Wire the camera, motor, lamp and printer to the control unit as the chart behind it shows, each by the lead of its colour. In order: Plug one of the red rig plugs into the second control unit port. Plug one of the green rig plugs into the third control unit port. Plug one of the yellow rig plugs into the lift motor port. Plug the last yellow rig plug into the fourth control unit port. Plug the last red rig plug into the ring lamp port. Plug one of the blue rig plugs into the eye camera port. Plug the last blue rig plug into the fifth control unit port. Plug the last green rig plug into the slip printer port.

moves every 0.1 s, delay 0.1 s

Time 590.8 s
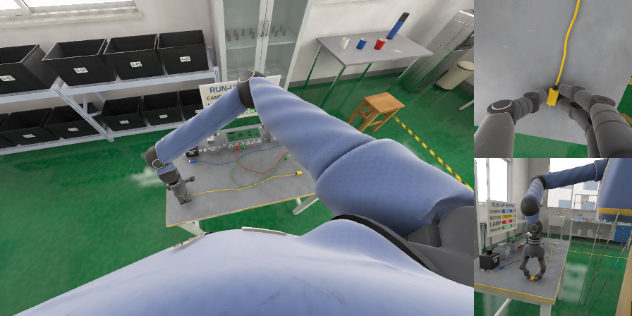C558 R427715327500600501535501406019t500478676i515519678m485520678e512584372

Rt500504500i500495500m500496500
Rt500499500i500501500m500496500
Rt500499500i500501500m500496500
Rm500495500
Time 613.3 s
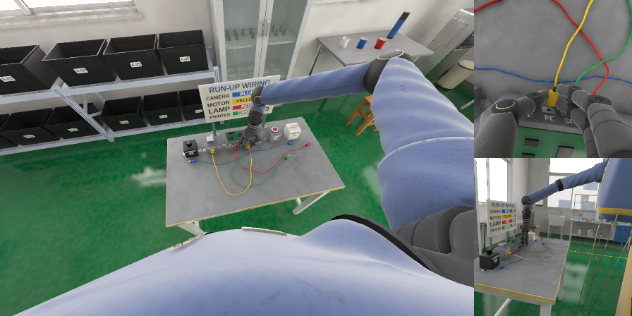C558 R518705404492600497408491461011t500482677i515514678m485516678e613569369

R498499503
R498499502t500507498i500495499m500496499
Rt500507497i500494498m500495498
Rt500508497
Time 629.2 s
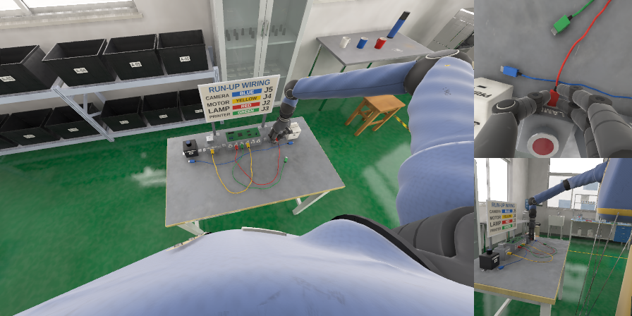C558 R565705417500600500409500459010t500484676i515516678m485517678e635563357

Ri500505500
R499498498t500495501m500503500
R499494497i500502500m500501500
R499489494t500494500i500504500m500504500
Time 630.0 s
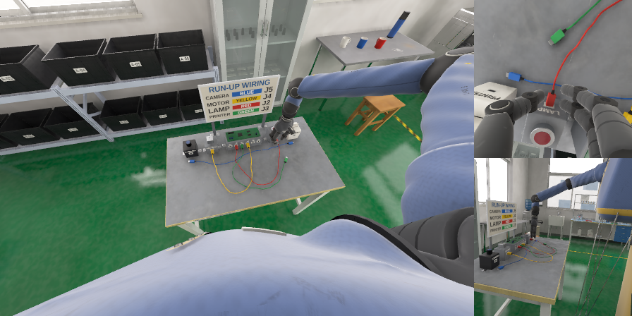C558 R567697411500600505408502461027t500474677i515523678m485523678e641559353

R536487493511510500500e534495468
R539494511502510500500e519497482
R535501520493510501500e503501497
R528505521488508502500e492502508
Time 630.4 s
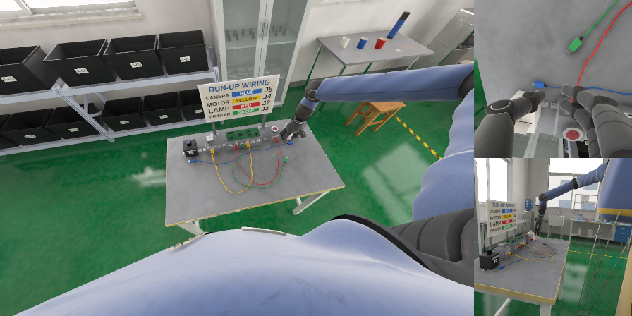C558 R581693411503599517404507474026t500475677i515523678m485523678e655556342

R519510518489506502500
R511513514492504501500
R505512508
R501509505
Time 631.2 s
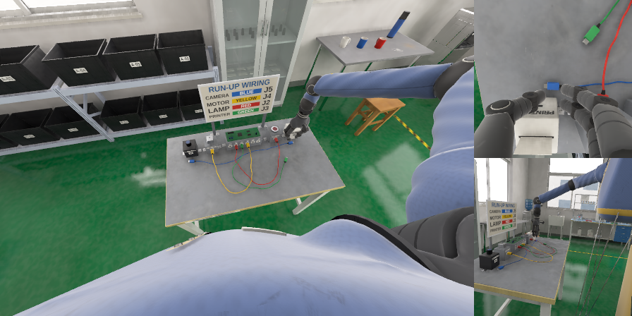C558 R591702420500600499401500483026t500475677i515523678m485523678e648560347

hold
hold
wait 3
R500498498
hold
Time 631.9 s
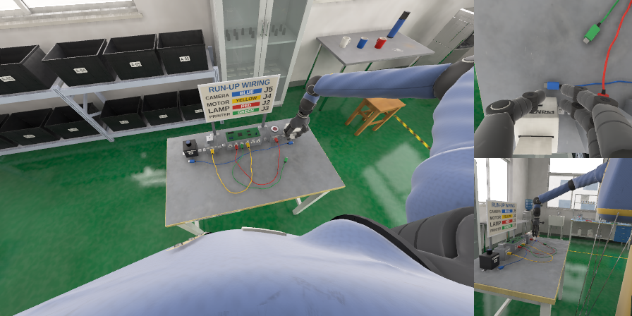C558 R591702420500600500401500483026t500475677i515523678m485523678e648560347

hold
hold
R503502499
R508506500500499500500
R512511500
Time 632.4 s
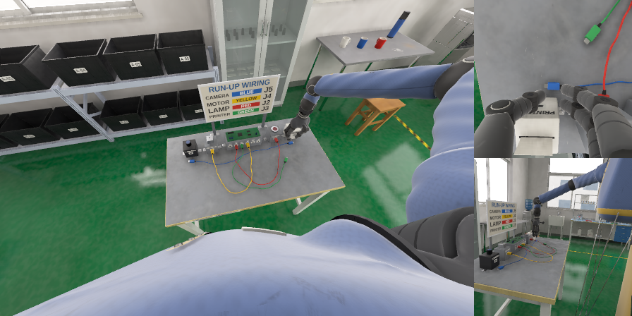C558 R591702420500600500401500483026t500475677i515523678m485523678e649560347

R512515500501498500500
R508516499
R503514498
R500509499e494505505
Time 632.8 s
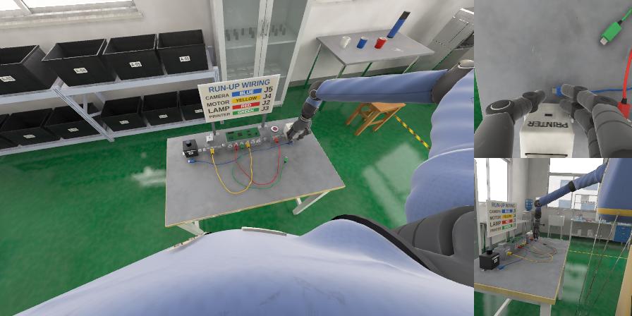C558 R597709420500600500402500481026t500475677i515523678m485523678e649564346

R499505498e496503503
R499501497
R501500493
R502500489
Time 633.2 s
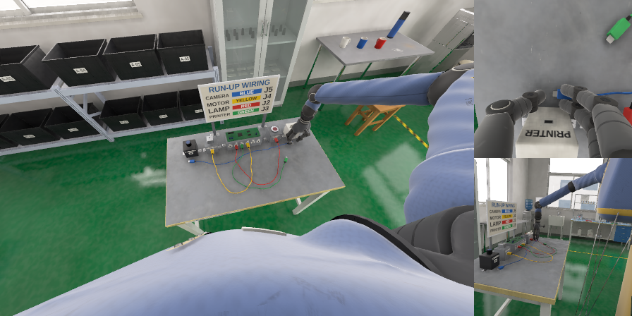C558 R597712420500600500402500481025t500475677i515523678m485523678e649565346

R503500485
R503500482
R503500482i500501501m500501501
R502500482
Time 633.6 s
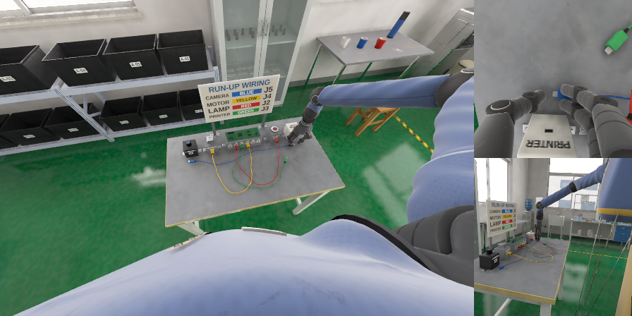C558 R598712415500600501402500481025t500475677i515523678m485523678e652565343

R503500483i500502501m500502501
R502500487m500502500
R501499491
R500494494
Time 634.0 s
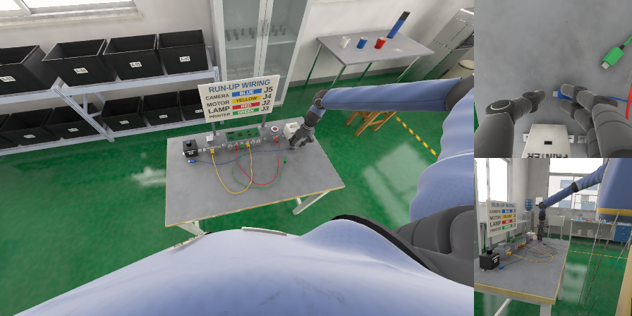C558 R600712409500600501402500481026t500475677i515523678m485523678e656565339

R500489497499501500500
R499487499500507500500e500495501
R498487499500515499500
R497488499500522499500
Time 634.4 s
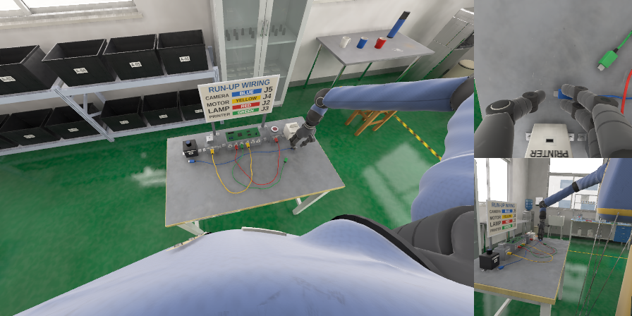C558 R600709408500600500401500485027t500475677i515525679m485524678e657563338

R496491499500526500500i500500499
R494494498500528500500i500499499
R492496497499528500500m500499500e499505500
R491498497500528500500e498506501
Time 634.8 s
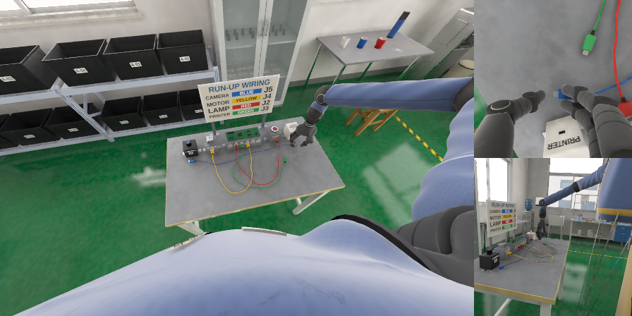C558 R598706408500600500403500524027t500475677i515524678m485525678e658564337

R491498498500528500500e497507502
R491499497500528500500e497508502
R491499497500528500500e498508501
R492500497500525500500
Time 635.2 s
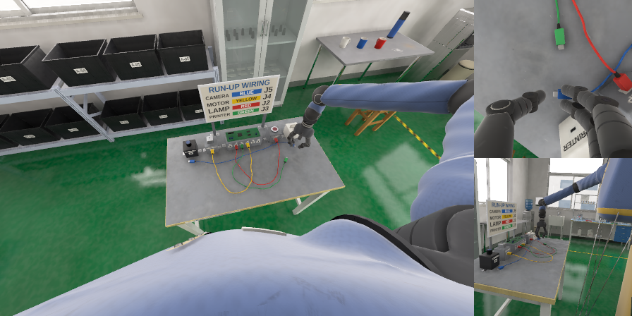C558 R595706407500600500422500563026t500475677i515524678m485524678e657566337

R493499498500522500500
R494499498500519500500
R494500497500515500500m500499500
R494501498500511500500
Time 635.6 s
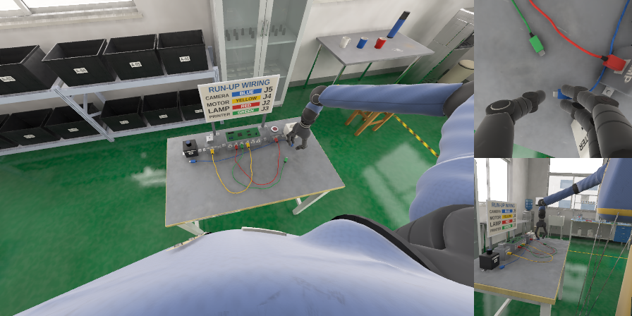C558 R592706406500600500449500586026t500475677i515524678m485524678e657569337

R494503498500508500500i500500501
R496504498500504500500
R498503498
R499501499
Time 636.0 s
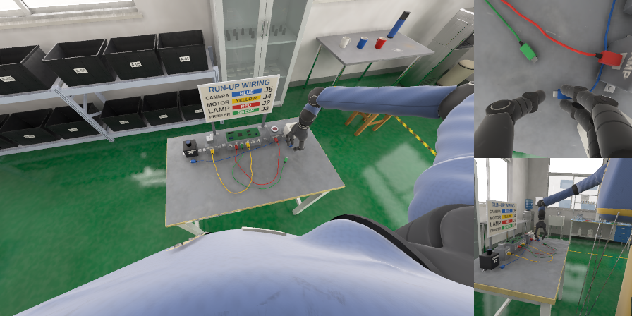C558 R590708406500600500460500592026t500475677i515523678m485524678e656571337

hold
hold
R500493499
R499485499e502493499
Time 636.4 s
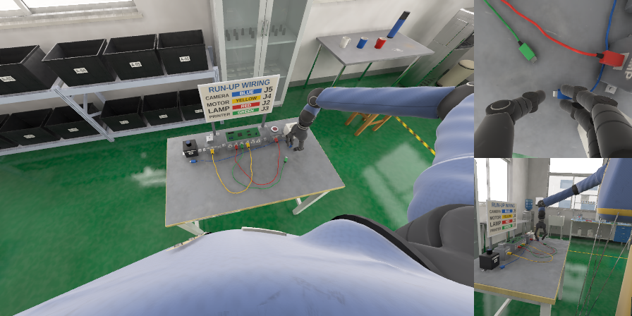C558 R590709406500600500460500592026t500475677i515523679m485523678e656571338

R497474498502495499500e504488498
R494467498504489499500e506483497
R485469497506482498500i500500499e504487498
R475476496507476497500e499492502
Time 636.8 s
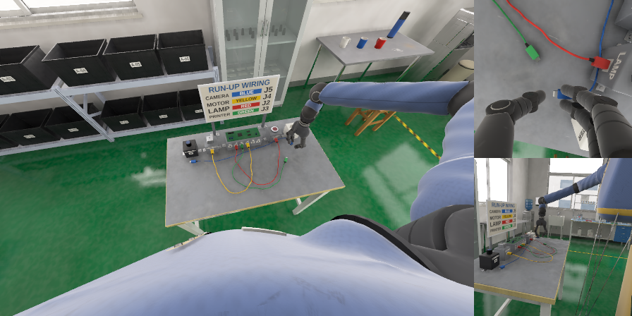C558 R589699405500600503453497588026t500475677i515523679m485523678e658565336

R468487496507473496500e494494508
R464495496506472496500i500501500
R462498496504471497500
R462498496501471497500m500501500
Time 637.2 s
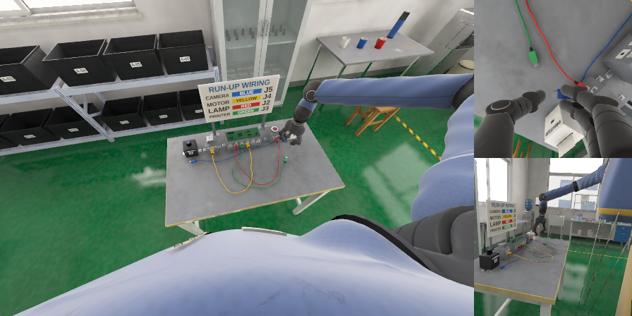C558 R576693405502599514422493562025t500475677i515523678m485523678e656562340

R463499496499471497500
R463498496497471497500e475497523
R463498497494472498500e472495525
R463499498492473498500i500499500e468499526
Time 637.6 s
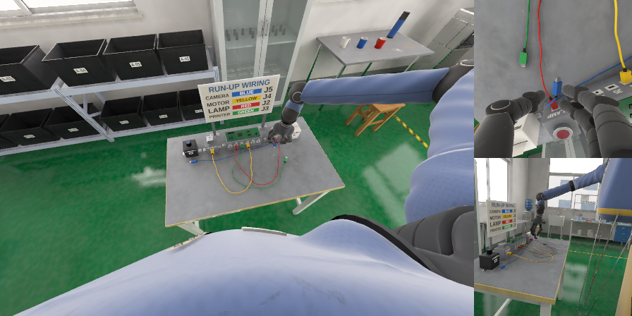C558 R560693403501599514402498521026t500475677i515525678m485523678e646562348

R463505500492474498500e464502527
R464511504492477499500e462505526
R472520508495486500500e467512520
R482527511498495500500
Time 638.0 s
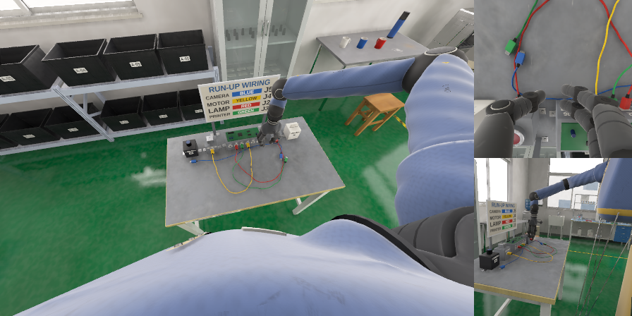C558 R544695404500600502402500481026t500475677i515524678m485523678e630562361

R490527510
R494522508
R497516503
R499510501
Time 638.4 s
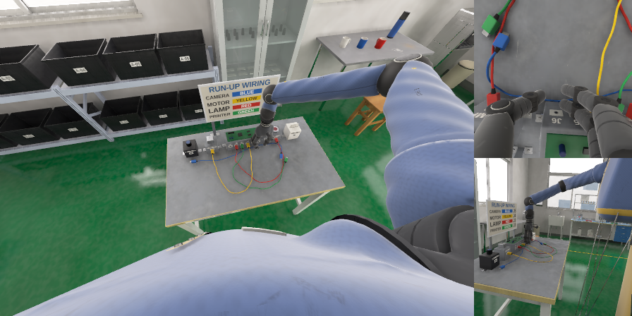C558 R538707408500600499403500477026t500475677i515524678m485523678e621569365

R499506501
R498504500
hold
R499499499
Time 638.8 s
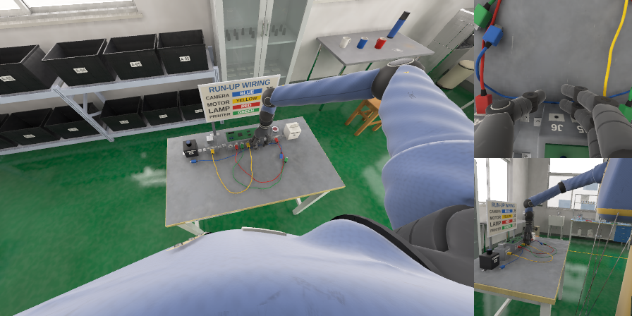C558 R538711409500600500403500477026t500475677i515524678m485523678e620572365

hold
hold
R500493497
R501487494
R506480488500501500500
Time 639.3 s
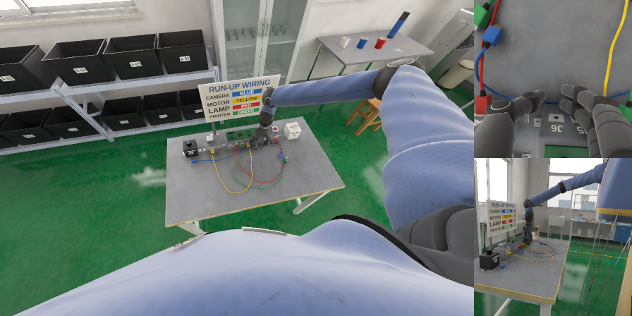C558 R538711409500600500403500477026t500475677i515524678m485523678e621571365

R513476483500503500500e520485491
R523482479500508500500
R532490477500514500500
R536496476499517500500
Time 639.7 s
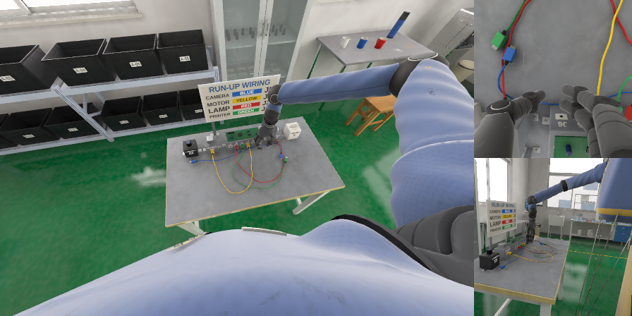C558 R544702402500600501401500483026t500475677i515524678m485524678e630566360

R536498478499517499500
R532500482500514499500
R528501487500511500500e524498480
R524502491499507500500
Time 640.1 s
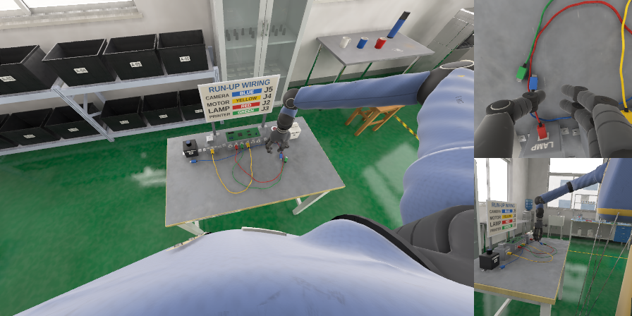C558 R560702393500600501400500508026t500475677i515524678m485524678e644567349

R518502493500504500500
R512502494
R507500496
R503499498
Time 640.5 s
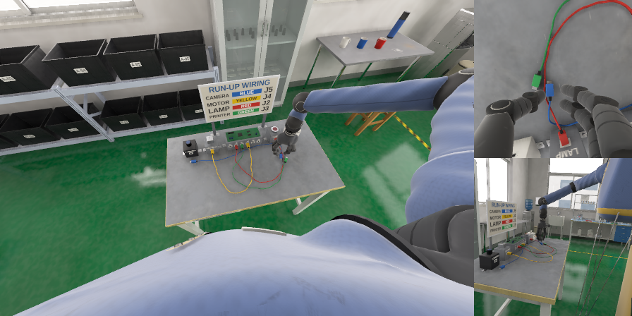C558 R569704390500600501401500515026t500475677i515524678m485524678e651566344

R500499499
hold
hold
hold
R497501496500499500500
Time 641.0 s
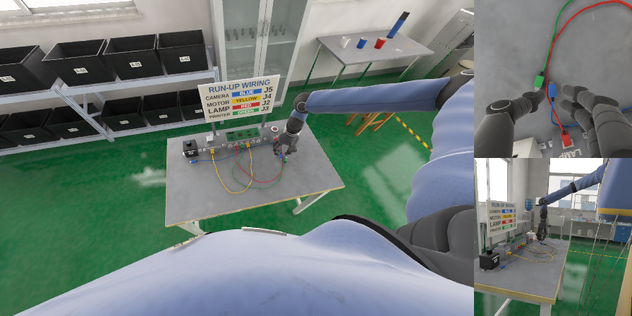C558 R569704390500600500401500515026t500475677i515524678m485524678e652566343

R494504492500497500500
R490508488500493500500
R488511486500489500500
R487511485500488500500
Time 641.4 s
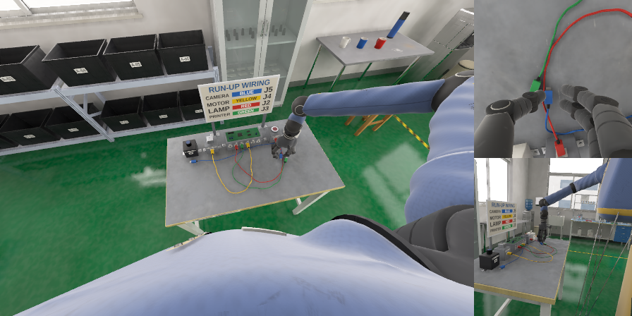C558 R566707386500600500400500507026t500475677i515524678m485524678e651568344

R489510487500490500500
R492510490
R495510494500498500500
R498508497
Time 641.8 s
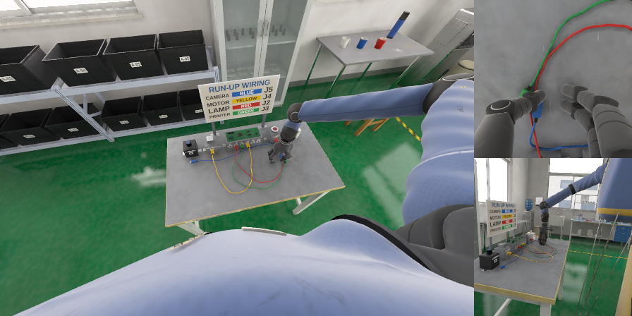C558 R563712382500600500400500496026t500475677i515524678m485524678e648571345

R499504499
R501501500e500499500
R504499500
R509499501t500499500
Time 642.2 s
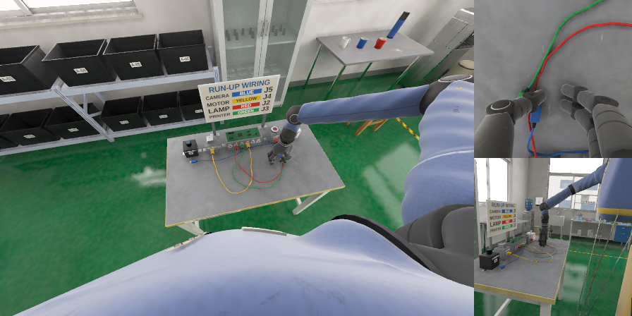C558 R563715382500600500400500495026t500476677i515524678m485524678e647573346

R512499502
R512498504
R511498507
R508499510
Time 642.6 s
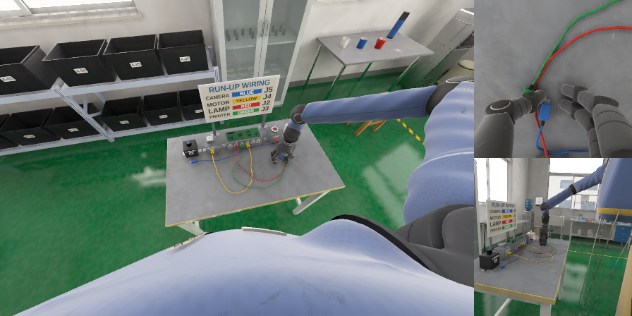C558 R568715384500600500400500495026t500475677i515524678m485524678e650572344

R504499511
R501498512
R500498512
R499499508
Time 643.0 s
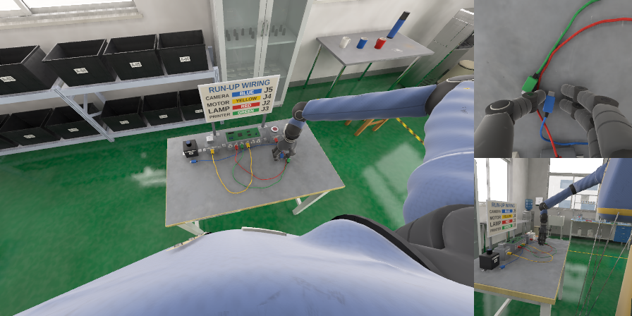C558 R570715389500600500400500495026t500475677i515524678m485524678e650571344

R499499504
R498498501
hold
hold
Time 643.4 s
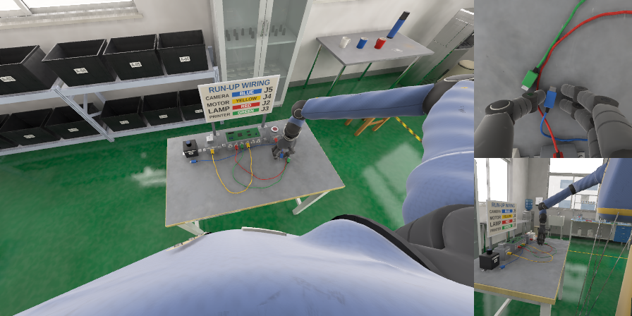C558 R570715391500600500400500495026t500475677i515524678m485524678e649571345

R499499499
hold
hold
R500499501500503500500
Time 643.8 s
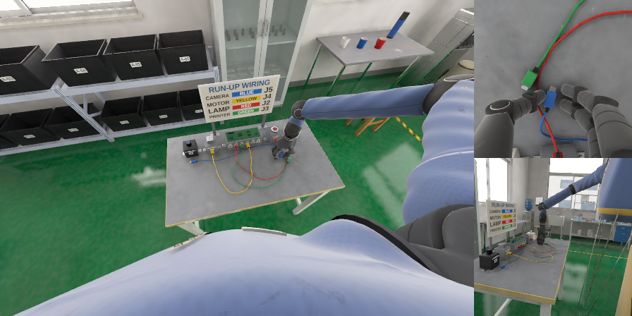C558 R570715391500600500400500495026t500475677i515524678m485524678e649571345

R501499502500505500500e499500501
R502498502500506500500e500500500
R502498501501506500500
R501499501500505500500
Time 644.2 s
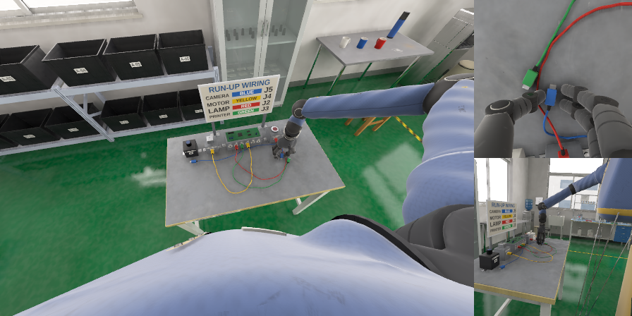C558 R571714392500600500400500503026t500475677i515524678m485524678e649571345

R501499501500505500500t500504500i500496500m500496500
R501499501t500505500i500495500m500495500
R500500500t500505500i500495500m500495500
Rt500505500i500495500m500495500
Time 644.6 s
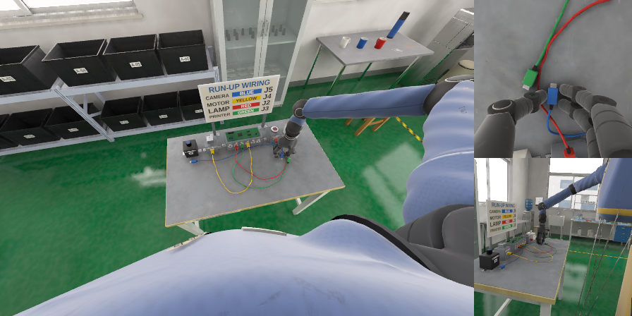C558 R572715393500600500400500508019t500479677i515520678m485520678e649572344

Rt500505500i500495500m500495500
Rt500500499i500499500m500495500
R498500499500500500500t500504499i500497499m500497499
Rt500509497i500493498m500494498
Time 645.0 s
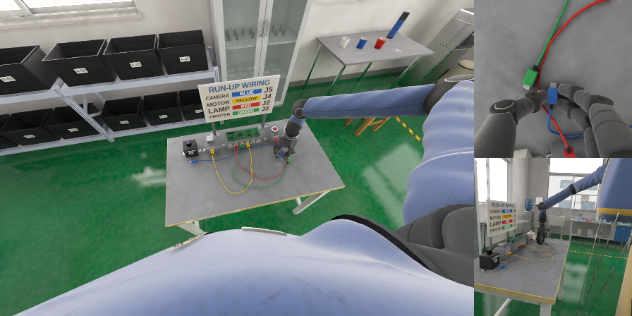C558 R572715393500600500400500508016t500479677i515518678m485516679e649572345

Rt500514495i500490496m500492496
R500497499t500513496i500491497m500492497
R501493499t500511496i500492497m500493497
R503485500500498500500
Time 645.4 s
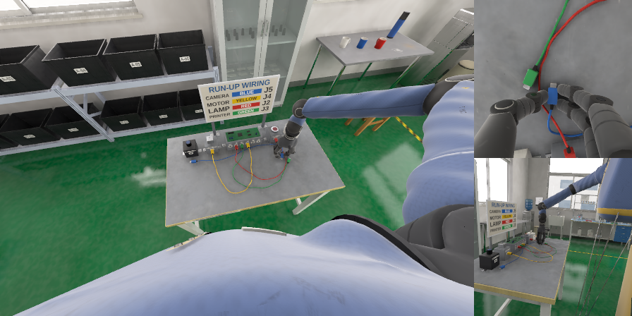C558 R572714393500600500400500508013t500481677i515517678m485516678e649571344

R506481501500495500500i500493497
R509484502500489500500e505489497
R511491503500483500500t500510497e504490498
R510495504500480500500i500493498m500493498e503494498
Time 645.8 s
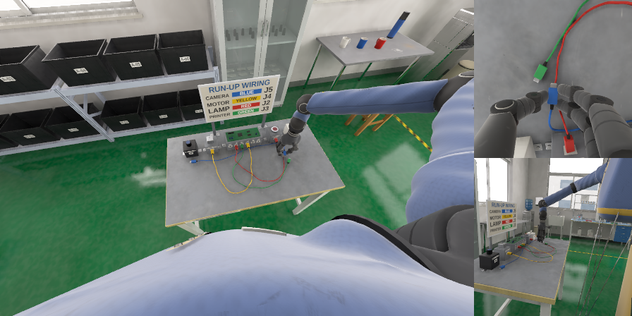C558 R575708394500600500400500495013t500481677i515517678m485517678e652567343

R510498503500479500500t500509497e503495498
R510498503500479500500
R510498502500479500500
R510498502500478500500
